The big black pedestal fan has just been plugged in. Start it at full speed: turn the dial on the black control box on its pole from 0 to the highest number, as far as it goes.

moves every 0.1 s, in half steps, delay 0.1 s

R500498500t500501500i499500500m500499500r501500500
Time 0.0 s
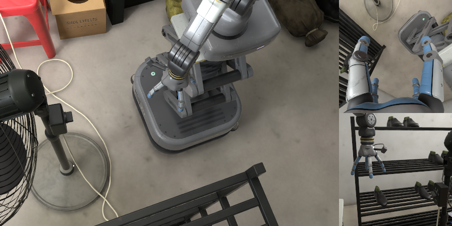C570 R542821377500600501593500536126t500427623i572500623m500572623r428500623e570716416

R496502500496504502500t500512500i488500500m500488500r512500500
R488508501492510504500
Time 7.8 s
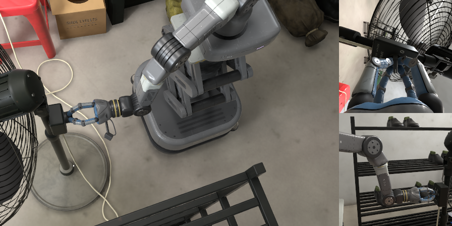C570 R463854362403500477489413547012t500487622i512500623m500512623r488500623e537790391

R502496502488500497500t500512493i480500488m500480488r520500488
Rt500514492i479500487m500478486r522500486
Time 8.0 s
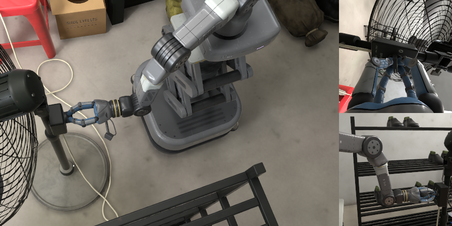C570 R463854362403500477487416553012t500487622i511500622m500513623r488500623e537790391

R502496502t500515491i479500486m500477485r523500485
hold
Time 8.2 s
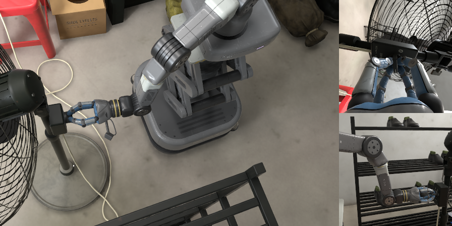C570 R463854362403500477487417554012t500487622i511500622m500513623r488500623e537790392

Rt500510495i486500492m500484491r516500491
R504496502t500502499i496500498m500496498r504500498
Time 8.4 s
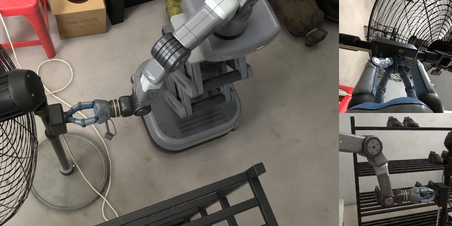C570 R463854362403500477487416553012t500487622i511500622m500512623r488500623e537790392

R508496502t500498500i501500500m500502500r499500500
R514496505t500497500i503500500m500504500r497500500
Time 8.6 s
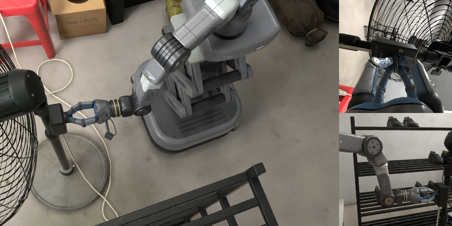C570 R463854362403500477487416554014t500485623i512500623m500513623r487500623e537790392

R526496508t500494500i508500500m500507500r493500500
R541498510t500481499i522500499m500521499r480500499
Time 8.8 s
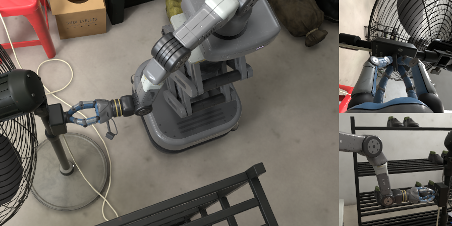C570 R465854363403500477487417554020t500482623i514500623m500516623r484500623e537789391

R557498513t500473499i527500500m500526500r472500499
R571498516t500481500m500521500r479500500
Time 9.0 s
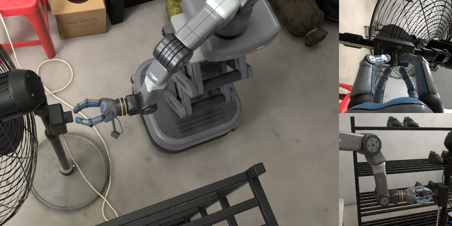C570 R470854364403500477487417554041t500472623i525500623m500526623r474500623e538788390

R575498518i512500500m500511500
R569500518
